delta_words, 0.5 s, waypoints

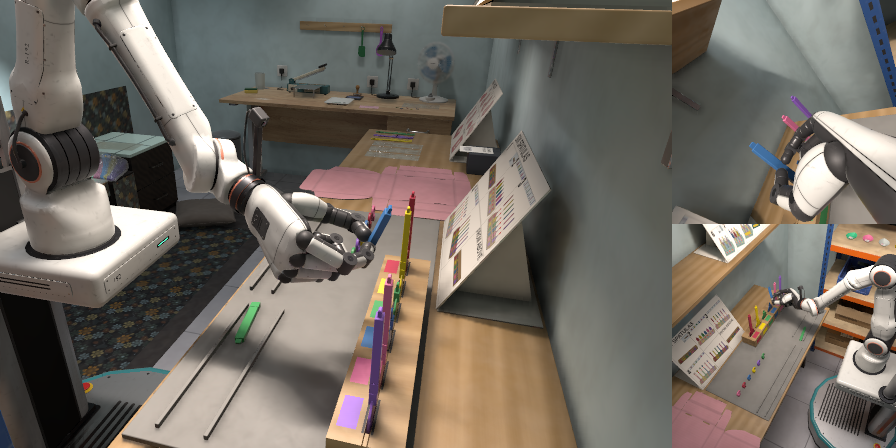R 63 314 607, 95 29 12, 5 22 -97, 2, tips 26 49 155, 26 80 157, 9 64 89, -14 61 79, -31 59 72. Base. Camera 1315, 1 42 91, 100 -3 0

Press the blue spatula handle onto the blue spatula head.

R right 30 down 24 near 46 tipnear 6 cw 17 tipright 8 close 1t502511495i501492496m500500500r500500500l501500501 B500500500
